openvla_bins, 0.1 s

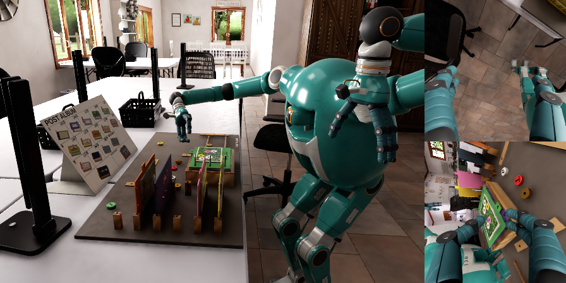R -106 -26 1225, 27 74 -62, -36 67 65, 35, tips 0 -26 145, 12 26 146, -12 26 146. L 317 2 631, -1 94 35, -35 -33 87, 126, tips 0 75 145, 12 -74 147, -12 -74 147. Base. Camera 1275, 1 -94 -35

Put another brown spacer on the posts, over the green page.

119 134 124 141 113 140 71 128 128 128 128 128 128 128 128 128 128 128 128 128 128 128 255 128 128 128 128 128 128 128 128 128 128 128 128
